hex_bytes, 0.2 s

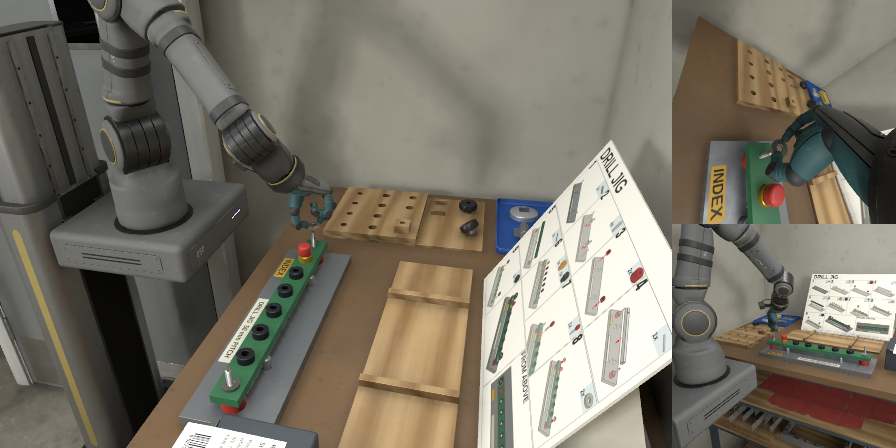R -54 445 814, 0 100 0, 84 0 54, 10, tips 15 23 91, 15 53 92, 6 38 54. Base. Camera 534, -2 48 88, 100 4 0

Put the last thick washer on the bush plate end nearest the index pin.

7F87F5829800800800FFF800800800800800800800800800800800800
